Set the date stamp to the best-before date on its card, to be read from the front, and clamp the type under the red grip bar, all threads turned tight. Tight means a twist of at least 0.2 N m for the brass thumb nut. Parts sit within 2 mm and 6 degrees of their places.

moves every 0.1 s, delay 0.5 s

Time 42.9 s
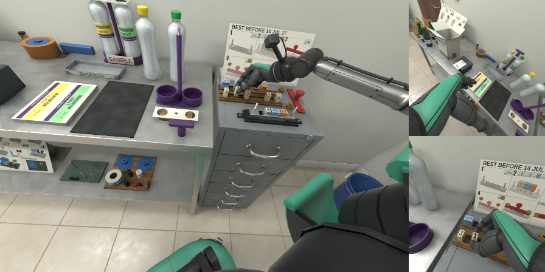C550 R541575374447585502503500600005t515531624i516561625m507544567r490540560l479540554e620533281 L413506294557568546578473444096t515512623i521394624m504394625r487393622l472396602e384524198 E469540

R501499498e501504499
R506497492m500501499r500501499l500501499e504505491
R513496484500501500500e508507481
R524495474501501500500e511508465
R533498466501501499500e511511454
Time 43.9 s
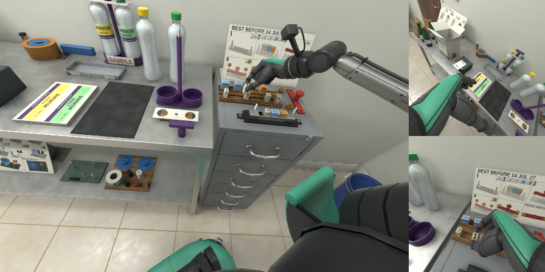C550 R549570367447585503504499600006t515531624i516561625m507546562r490542556l478542551e622537274 L413507295557568546578473444096t515512623i521394624m504394625r487393622l472396602e384524197 E469540

hold
hold
hold
hold
R501502500
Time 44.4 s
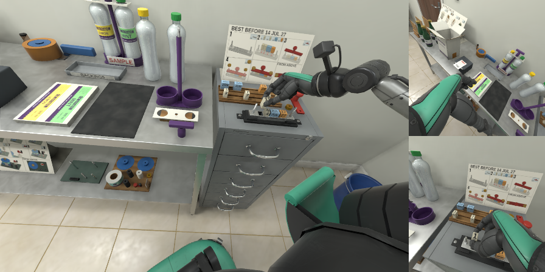C550 R559571351449586505506498600006t515531624i516561625m507546562r490542556l478542551e624541251 L413507295557568546578473444096t515512623i521394624m504394625r487393622l472396602e383524198 E469540

R501504500
R501505500
R501505501
R501505501
R500505500
R500505499
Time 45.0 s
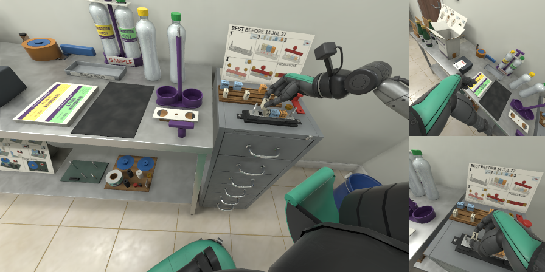C550 R559571350449586504506498600006t516532624i516562625m507546562r490543556l478542551e624541250 L413507295557568546578473444096t515512623i521394624m504394625r487393622l472396602e384524198 E469540

R500505499
R500505500
R500506500
R500506500
R500505500
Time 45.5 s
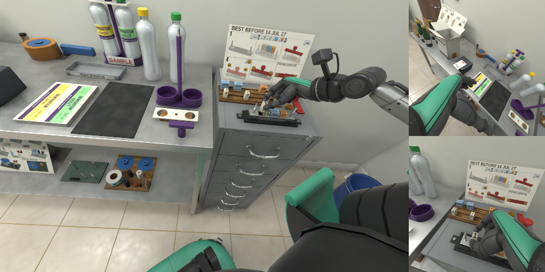C550 R559574350449586504506498600006t516532624i516562625m507546562r490543556l478542551e624541249 L413507295557568546578473444096t515512623i521394624m504394625r487393622l472396602e384524198 E469540

R500505500
R500505500
R500505500
R500505500
R500505500
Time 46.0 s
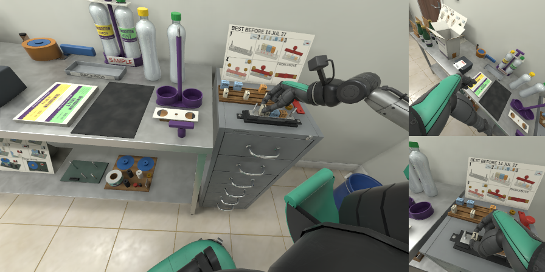C550 R559577350449586504506499600006t516532624i516562625m507546562r490543556l478542551e625541249 L413507295557568546578473444096t515512623i521394624m504394625r487393622l472396602e384524198 E469540

R500505500
hold
hold
hold
Rt501512497i501487496
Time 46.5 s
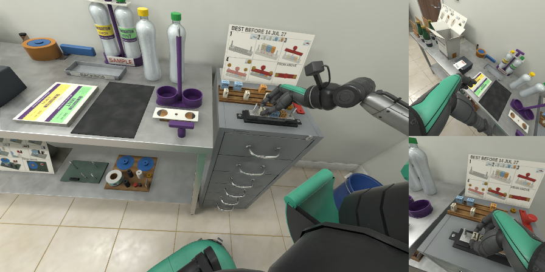C550 R560580350449586504506498600006t516532624i516562625m507546562r490543556l478542551e625540249 L413507295557568546578473444096t515512623i521394624m504394625r487393622l472396602e384524198 E469540

Rt500504499i500496499
Rt500499500i500501500
Rt500499500i500501500
Rt500498500i500502500
Rt500498500i500502500
Rt500497500i500503500
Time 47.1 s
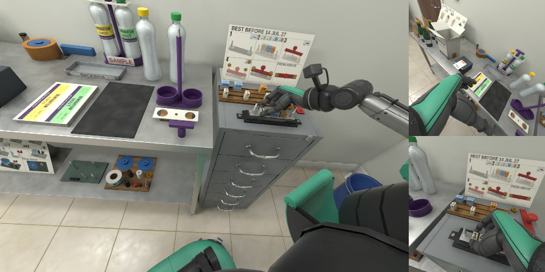C550 R560581351448586505506498600006t516532624i516562625m507545562r490543556l478542551e625540249 L413507295557568546578473444096t515512623i521394624m504394625r487393622l472396602e384524198 E469540

Rm500499502r500499501l500499501
Rm500498506r500500503
Rt499499500m500498507r500499504l501498505
R501498500i499501500m499499507r500498507l501499504
R502490500500499500500t499499500m499500503l501499506e499505500
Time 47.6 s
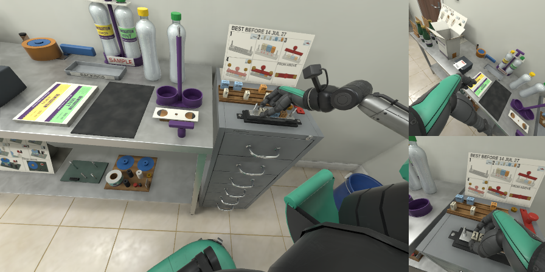C550 R560581350449586504506499600010t516529624i516565626m507545562r490543556l478542551e625540249 L413507295557568546578473444096t515512623i521394624m504394625r487393622l472396602e384524198 E469540

R505482503500497499500m500500502r500499505
R517480511501492498500m500500502r500500502l500499503
R530484519501487497500r500500502
R539488525501483497500m500500502l500500501e499506523
R541491527501482498500t500497500i500502500m500501502
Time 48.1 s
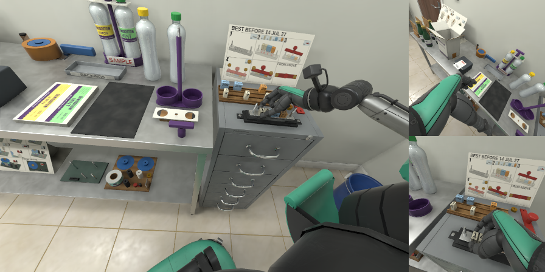C550 R560581350449586504506498600013t516527624i516567626m507543570r490541561l479540555e625540249 L413507295557568546578473444096t515512623i521394624m504394625r487393622l472396602e384524198 E469540

R542494528502482498500t500492500i500507500
R541495529502482497500
R541496530502482497500
R541496531502483497500
R540496530503484497500
